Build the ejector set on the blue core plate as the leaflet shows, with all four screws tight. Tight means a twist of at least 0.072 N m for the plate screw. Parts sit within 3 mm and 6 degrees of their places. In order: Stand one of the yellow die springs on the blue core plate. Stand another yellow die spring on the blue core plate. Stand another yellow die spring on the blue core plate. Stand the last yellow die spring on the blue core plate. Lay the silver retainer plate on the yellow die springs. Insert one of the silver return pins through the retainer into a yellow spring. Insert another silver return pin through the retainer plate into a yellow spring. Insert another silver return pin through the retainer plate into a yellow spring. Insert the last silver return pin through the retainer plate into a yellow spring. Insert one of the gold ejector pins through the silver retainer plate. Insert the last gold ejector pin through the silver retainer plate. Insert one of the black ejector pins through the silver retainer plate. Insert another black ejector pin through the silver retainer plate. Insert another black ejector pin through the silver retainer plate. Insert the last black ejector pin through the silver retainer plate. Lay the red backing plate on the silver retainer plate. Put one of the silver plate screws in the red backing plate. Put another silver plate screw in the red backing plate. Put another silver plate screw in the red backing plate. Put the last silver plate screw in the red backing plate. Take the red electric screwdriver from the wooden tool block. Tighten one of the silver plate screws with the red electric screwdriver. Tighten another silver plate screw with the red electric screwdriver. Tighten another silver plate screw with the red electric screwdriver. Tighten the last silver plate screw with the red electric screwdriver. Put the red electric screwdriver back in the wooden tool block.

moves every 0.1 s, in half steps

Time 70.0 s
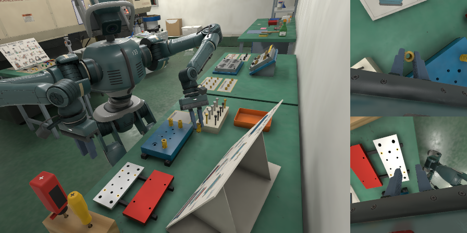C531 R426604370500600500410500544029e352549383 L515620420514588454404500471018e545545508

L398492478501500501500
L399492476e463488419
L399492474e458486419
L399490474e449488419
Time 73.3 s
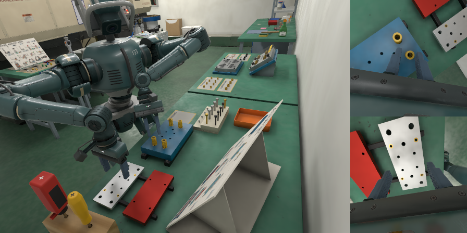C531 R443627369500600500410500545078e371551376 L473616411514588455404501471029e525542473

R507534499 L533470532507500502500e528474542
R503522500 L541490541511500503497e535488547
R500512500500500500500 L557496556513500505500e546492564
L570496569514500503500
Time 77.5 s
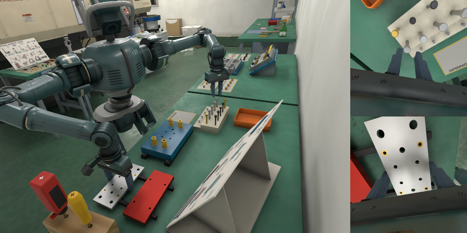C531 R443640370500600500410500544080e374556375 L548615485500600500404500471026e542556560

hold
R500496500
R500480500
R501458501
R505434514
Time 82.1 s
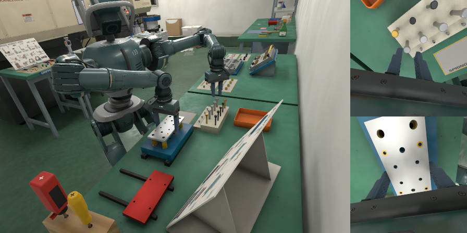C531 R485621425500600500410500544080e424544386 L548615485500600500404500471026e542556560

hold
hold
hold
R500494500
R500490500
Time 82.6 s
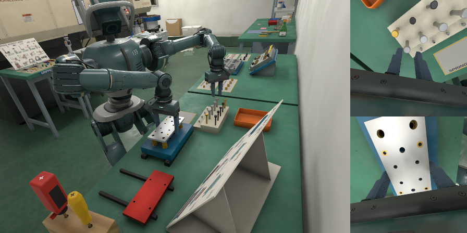C531 R485621425500600500410500544080e424544386 L548615485500600500404500471026e542556560

R500494500e500490503
hold
R501502501
R501504501
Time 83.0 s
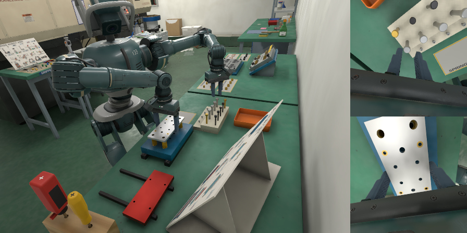C531 R485621425500600500410500544080e424543387 L548615485500600500404500471026e542556560

R500502500
hold
hold
R500500500500500500512 L503512500
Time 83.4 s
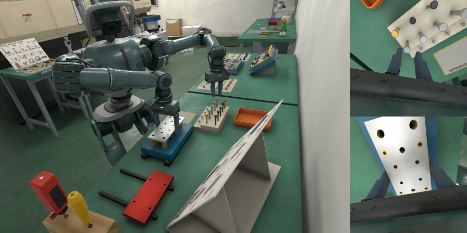C531 R485621425500600500410500544081e424543387 L548616485500600500404500471026e542556560

L507522502
L506526500
R500500500 L501522499
L500512500
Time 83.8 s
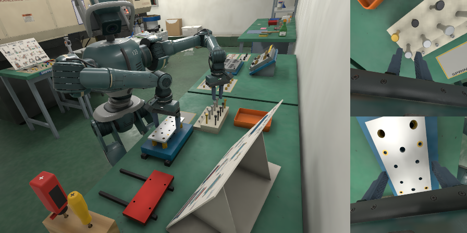C531 R485621425500600500410500544092e424543387 L549621485500600501404500471026e542557559

L500504500
hold
L500500500500500500483
hold
hold
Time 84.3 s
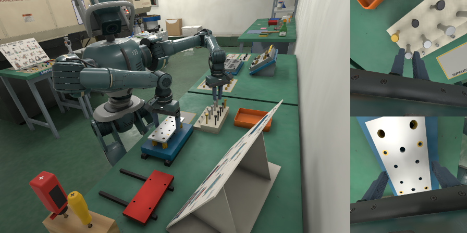C531 R485621425500600500410500544092e424543387 L549621485500600500404500471016e542557559

hold
R500498500
R500482500
R500466497 L500500500500500500504
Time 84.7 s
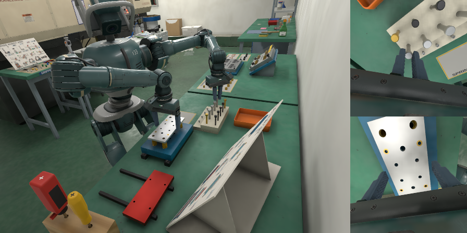C531 R485619425500600500410500544092e424543387 L549621485500600500404500471015e542557559

R495462483
R492466461500500500508
R487482436
R483500414 L500496500
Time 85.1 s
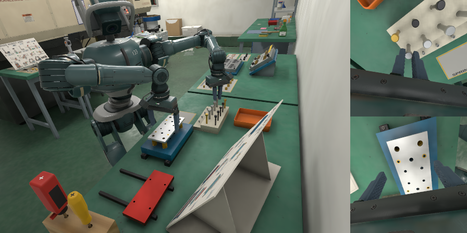C531 R483613414500600500410500544100e418541384 L549621485500600500404500471015e542557559

R482510405501500501500 L500480500e499492501
R482510405 L500458500e497486503
R481508403500500500500 L499434499e497482503
R481508403 L492414494
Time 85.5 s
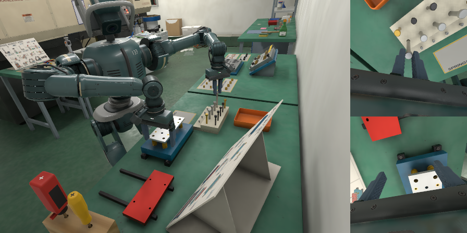C531 R479615392500600501410500544100e408544379 L548609485500600500404500471015e541554560

R481508403 L474410483
R481510406 L457418472
R481510403 L436440458
R482510405e485510495 L421464448e509452442
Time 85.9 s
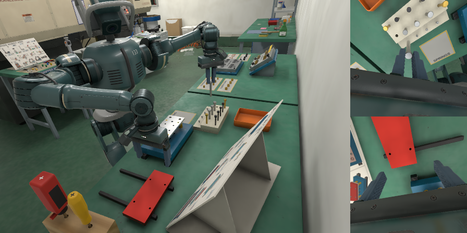C531 R475618370499600500410499544100e402548377 L537594477501600500404501471015e543547553

R484520412500500497500e493514495 L416480442e507448434
R487530425 L414486443e503452424
R490538452 L413488442e499456419
R495542477499500501500 L413490442e495458415
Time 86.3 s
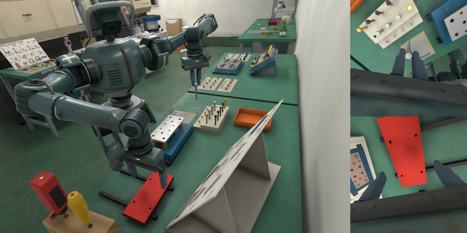C531 R472625357500600501410500544100e401553376 L518590463501600501404501471015e544536537

R500534492 L413490442e486458412
R501522499 L415490440500500503500e479458410
R501510501 L415488440
L416492442
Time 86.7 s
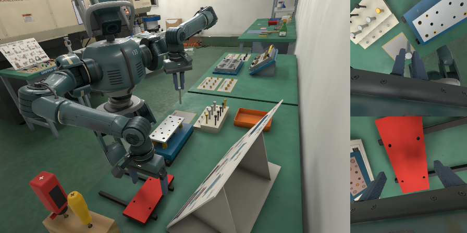C531 R472629356500600500410500544100e402555376 L498588450500600501404500471015e539527516

L425508449
R500500500 L443526460
L467536476
R500500500 L488536490
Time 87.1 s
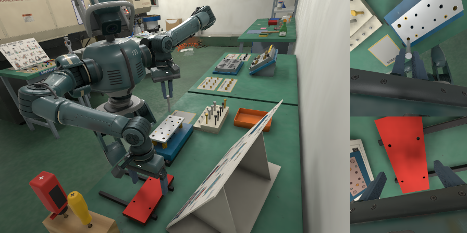C531 R472629356500600500410500544100e402555376 L488594443500600501404500471015e534525501

L499532499
L500524500
L500514500
hold
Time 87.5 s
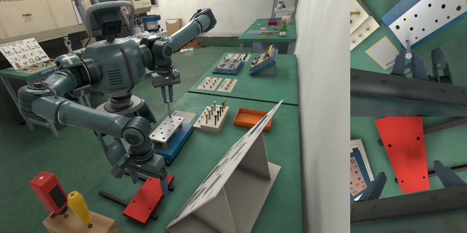C531 R472629356500600500410500544100e402555376 L487598443500600500404500471015e535527500

hold
hold
L503504503
L504510504
L503512503
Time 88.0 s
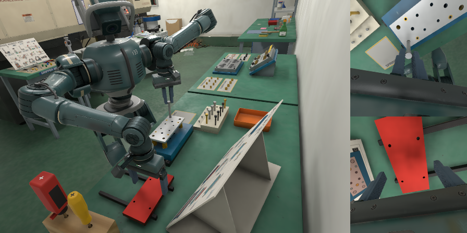C531 R472629356500600500410500544100e402555376 L488600443500600500404500471015e535528500

L500514500e497498497
L499526501
L499538501
L500544500
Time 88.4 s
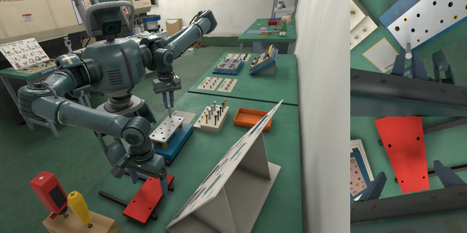C531 R472629356500600500410500544100e402555376 L488607443500600500404500471015e536529498

L500546500
L500544500
L499540501
L499530501
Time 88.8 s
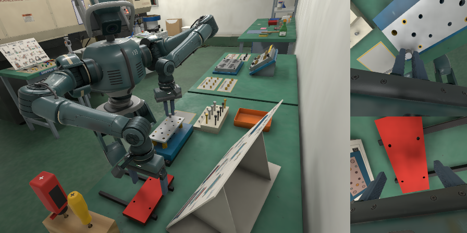C531 R472629356500600500410500544100e402555376 L488616443500600500404500471015e536534495

L501522501
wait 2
L500500500
hold
L500500500500500500510
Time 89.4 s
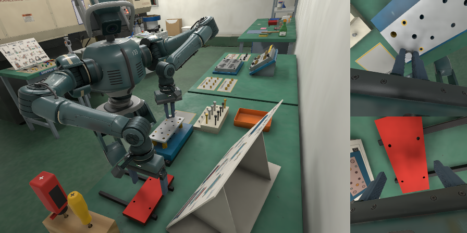C531 R472629356500600500410500544100e402555376 L488618443500600500404500471015e537535494

L500500500500500500507
hold
hold
L500498500
L500482500
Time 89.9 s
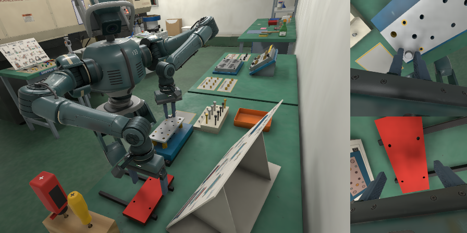C531 R472629356500600500410500544100e402555376 L488618443500600500404500471022e537535494

L503466503
L521462514
L542468524500500500505
L564482536e524496573
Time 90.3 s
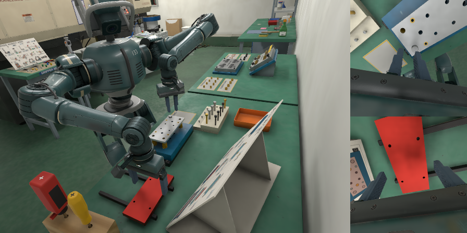C531 R472629356500600500410500544100e402555376 L493610446500600500404500471027e539533502

L580494543
L586500549
L589502549
L586502549
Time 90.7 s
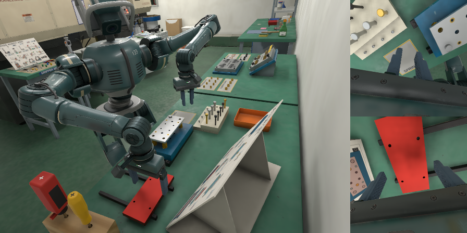C531 R472629356500600500410500544100e402555376 L511610457499600500404499471027e545536523

L586502549
L589502549e501524581
L589502549501500499500
L583500546
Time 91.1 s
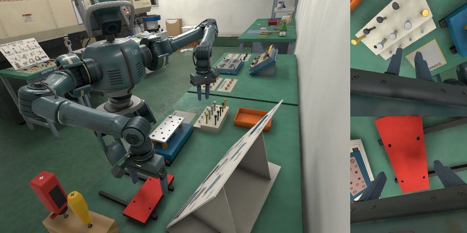C531 R472629356500600500410500544100e402555376 L531610468499600500404499471027e545543541

L578504543
L555518530
L532530517
L515528508
